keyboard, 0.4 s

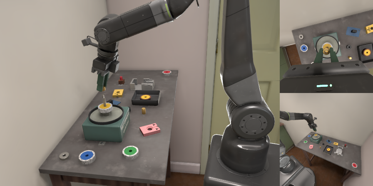R -166 344 781, -29 95 10, 33 0 94, 22. Base. Camera 1447, -3 44 90, 100 7 0

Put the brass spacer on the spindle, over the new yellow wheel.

> a1 f3 w1 x10
